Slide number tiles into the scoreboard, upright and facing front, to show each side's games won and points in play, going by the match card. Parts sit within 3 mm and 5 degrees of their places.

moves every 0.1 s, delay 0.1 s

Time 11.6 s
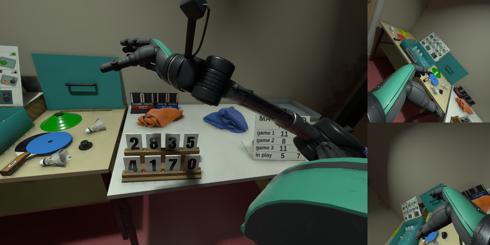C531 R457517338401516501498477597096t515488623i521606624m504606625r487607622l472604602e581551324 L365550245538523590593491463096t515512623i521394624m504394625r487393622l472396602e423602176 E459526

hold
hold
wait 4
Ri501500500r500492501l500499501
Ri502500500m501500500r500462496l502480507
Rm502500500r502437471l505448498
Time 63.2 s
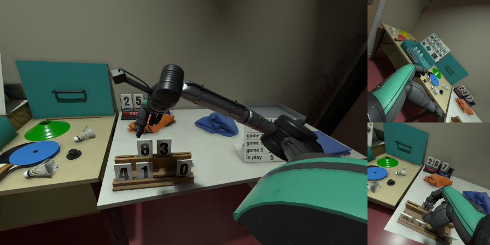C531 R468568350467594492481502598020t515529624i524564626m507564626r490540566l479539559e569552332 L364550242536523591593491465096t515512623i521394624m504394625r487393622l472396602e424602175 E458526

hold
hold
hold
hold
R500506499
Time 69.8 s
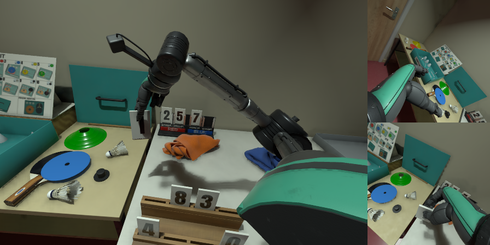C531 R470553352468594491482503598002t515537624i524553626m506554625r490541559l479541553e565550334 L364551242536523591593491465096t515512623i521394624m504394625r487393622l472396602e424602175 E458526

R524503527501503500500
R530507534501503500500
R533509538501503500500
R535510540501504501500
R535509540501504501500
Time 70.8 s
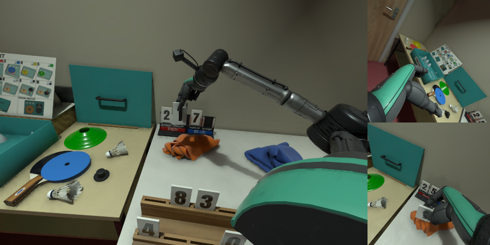C531 R502562390466594497494501600002t515537624i524553626m506554625r490541559l479541553e589537320 L364551242536523591593491465096t515512623i521394624m504394625r487393622l472396602e424602175 E458526

R534509539501504500500
R534509539501504500500
R534510540501504500500
R534510540501504500500
R534510540502504500500
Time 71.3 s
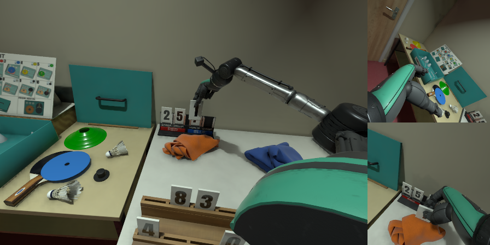C531 R520567412466594501500499600002t515537624i524553626m506554625r490541559l479541553e588539321 L364551242536523591593491465096t515512623i521394624m504394625r487393622l472396602e424602175 E458526

R534509540502504500500
R533509539501504500500
R529509535501504500500e480513514
R523509529501503500500e481508512
R515509519501502500500
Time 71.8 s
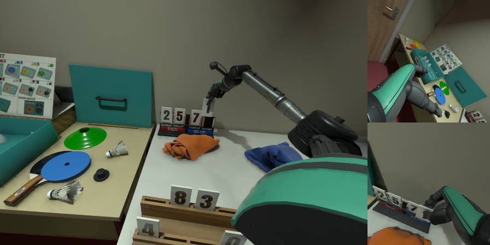C531 R538572432466594504507498600002t515537624i524553626m506554625r490541559l479541553e579546327 L364551242536523590593491465096t515512623i521394624m504394625r487393622l472396602e424602174 E458526

R508509511501502499500
R504506505
hold
R499501500
hold
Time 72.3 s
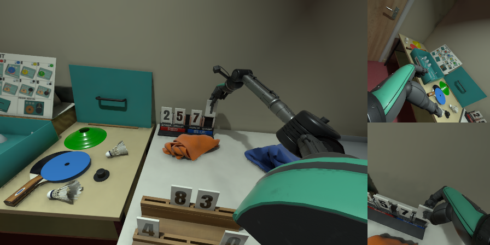C531 R541575436467594506509497600002t515537624i524553626m506554625r490541559l479541553e577547328 L364551242536523590593491465096t515512623i521394624m504394625r487393622l472396602e424602175 E458526

hold
hold
hold
R500500501500499500500
R500500503
R500502504
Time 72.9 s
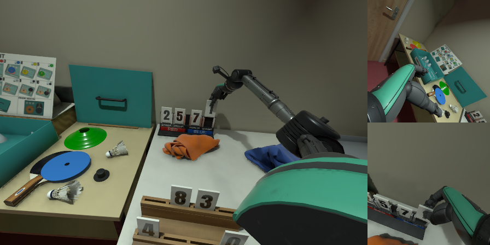C531 R541576437467594506508497600002t515537624i524553626m506554625r490541559l479541553e575548329 L364551242536523591593491465096t515512623i521394624m504394625r487393622l472396602e424602175 E458526

R500503504
R500504503499500500500
R500504503
R501505502500500500500
R500505500
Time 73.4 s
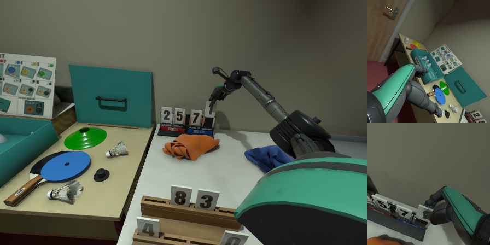C531 R541578438466594505508498600002t515537624i524553626m506554625r490541559l479541553e573548330 L364551242536523590593491465096t515512623i521394624m504394625r487393622l472396602e424602175 E458526

R500504499
R500503499
R500502499
hold
hold
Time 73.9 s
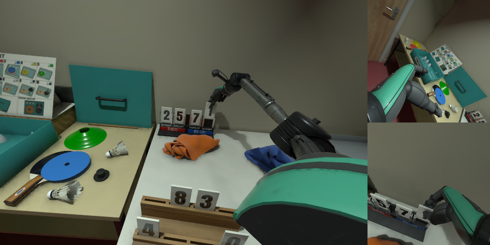C531 R541580438466594505508497600002t515537624i524553626m506554625r490541559l479541553e574549330 L364551242536523590593491465096t515512623i521394624m504394625r487393622l472396602e424602175 E458526

hold
R500506500
R500514500
R500522500
R500524499
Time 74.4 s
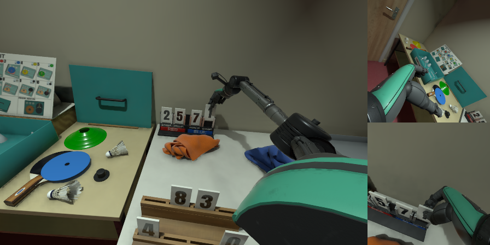C531 R541585438466594505507497600002t515537624i524553626m506554625r490541559l479541553e574550329 L364551242536523590593491465096t515512623i521394624m504394625r487393622l472396602e424602175 E458526

R500521499
R500515500t501505498i500498499m500498499r500501500
R500509500t500502500i500499500m500499500
R500504500t500499500i500501500m500501500r500499500
Rt500499500m500502500r500499500
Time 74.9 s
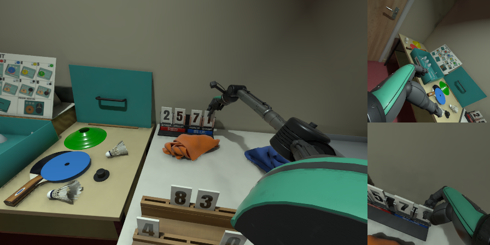C531 R541592438466594505507497600003t515536625i524554626m507554626r490541559l479541553e574552329 L364551242536523590593491465096t515512623i521394624m504394625r487393622l472396602e424602175 E458526

R500501500t500498500i500502500m500502500
Rt500497500i500503500m500503500
Rt500494500i500507500m500507500r500500501l500500501
Ri500509500m500508500r500500503l500499503
R500496500t500498500i500505500m500504500r500500504l500499504
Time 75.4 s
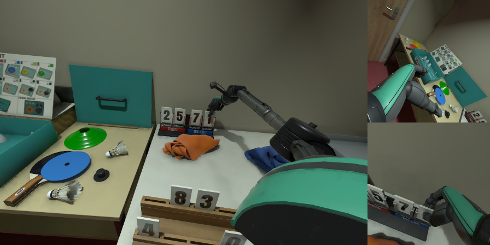C531 R541593438466594505507497600016t515530625i524560626m507561625r490540560l478541554e574552329 L364551242536523590593491465096t515512623i521394624m504394625r487393622l472396602e424602175 E458526

R500490500t500495500i500507500m500507500r500500504l500499504
R500481499t500490500i500511500m500511500r500500503l501499503
R500473499t500487500i500513500m500513500
R500467498r500500502l500500501
R500462495l500500501
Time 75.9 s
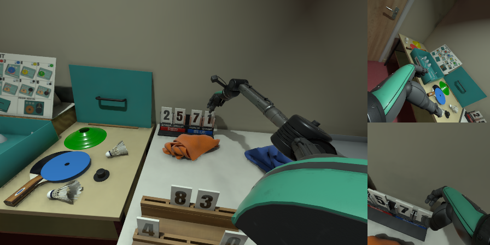C531 R541582438466594505507497600042t514518625i524575626m507575626r490540565l479539559e574550329 L364551242536523591593491465096t515512623i521394624m504394625r487393622l472396602e424602175 E458526

R500462493
R500466493
R500474494
R500481495
R500489497
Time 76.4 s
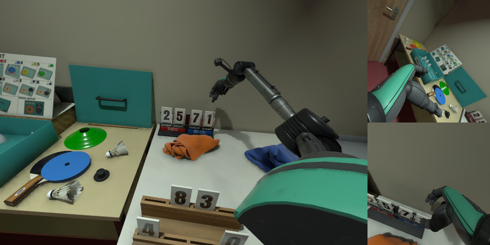C531 R541566435466594505508497600045t514516625i524576626m507576626r490540566l479539560e576546329 L364551242536523591593491465096t515512623i521394624m504394625r487393622l472396602e424602175 E458526

hold
R500499500
hold
hold
hold
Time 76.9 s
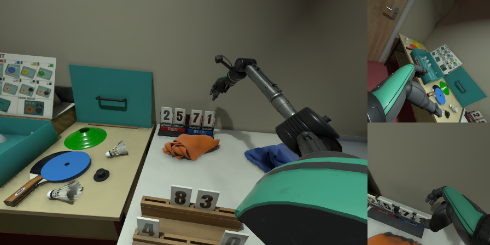C531 R541565434466594505508497600045t514516625i524576626m507576626r490540566l479539560e576546329 L364551242536523590593491465096t515512623i521394624m504394625r487393622l472396602e424602175 E458526

hold
hold
hold
hold
hold
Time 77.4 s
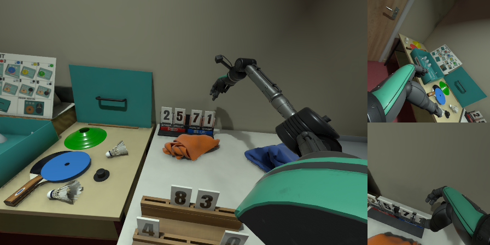C531 R541565434466594505508497600045t514516625i524576626m507576626r490540566l479539560e576546329 L364551242536523590593491465096t515512623i521394624m504394625r487393622l472396602e424602175 E458526

done
